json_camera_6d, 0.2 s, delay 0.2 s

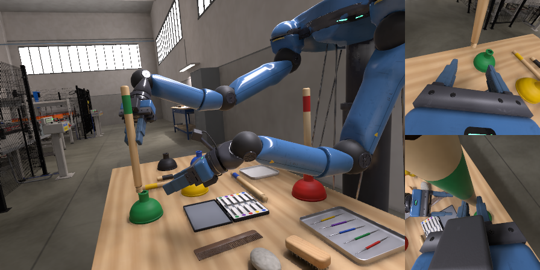R -194 13 664, 2 86 -51, -99 8 9, 21. L -78 132 646, -83 46 30, 24 -18 95, 66. Base. Camera 367, -9 -98 -16
{"right": {"position": [-0.194, 0.013, 0.664], "rotation": [-0.120, -0.503, -0.856, -0.993, 0.077, 0.094], "gripper": 0.021}, "left": {"position": [-0.078, 0.132, 0.646], "rotation": [-0.496, -0.868, -0.039, 0.240, -0.180, 0.954], "gripper": 0.066}, "base": [0.000, 0.000, 0.000]}

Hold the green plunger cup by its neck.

{"right": {"position": [-0.194, 0.013, 0.665], "rotation": [-0.121, -0.504, -0.855, -0.993, 0.077, 0.094], "gripper": 0.000}, "left": {"position": [-0.078, 0.132, 0.646], "rotation": [-0.496, -0.868, -0.039, 0.240, -0.180, 0.954], "gripper": 0.066}, "base": [-0.006, 0.021, -0.113]}
